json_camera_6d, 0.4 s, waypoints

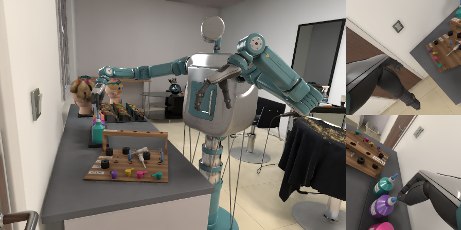R -421 -43 1269, -7 98 18, -24 16 -96, 0, tips 15 41 124, 17 51 126, 7 44 68. L 133 -31 737, -6 97 24, 93 -3 36, 96, tips 15 12 123, 21 -106 124, 4 -106 125. Base. Camera 476, 6 -97 -24
{"right": {"position": [-0.421, -0.043, 1.269], "rotation": [0.968, 0.107, -0.225, -0.240, 0.156, -0.958], "gripper": 0.000, "thumb": [0.015, 0.041, 0.124], "index": [0.017, 0.051, 0.126], "middle": [0.007, 0.044, 0.068]}, "left": {"position": [0.133, -0.031, 0.737], "rotation": [-0.359, -0.242, 0.901, 0.932, -0.033, 0.362], "gripper": 0.096, "thumb": [0.015, 0.012, 0.123], "index": [0.021, -0.106, 0.124], "middle": [0.004, -0.106, 0.125]}, "base": [0.000, 0.000, 0.000]}

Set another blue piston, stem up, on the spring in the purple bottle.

{"right": {"position": [-0.421, -0.053, 1.268], "rotation": [0.969, 0.105, -0.225, -0.240, 0.164, -0.957], "gripper": 0.000, "thumb": [0.016, 0.049, 0.122], "index": [0.019, 0.042, 0.122], "middle": [0.007, 0.044, 0.068]}, "left": {"position": [0.131, -0.032, 0.736], "rotation": [-0.367, -0.247, 0.897, 0.928, -0.037, 0.370], "gripper": 0.096, "thumb": [0.015, 0.012, 0.123], "index": [0.021, -0.106, 0.124], "middle": [0.004, -0.106, 0.125]}, "base": [0.000, 0.000, 0.000]}
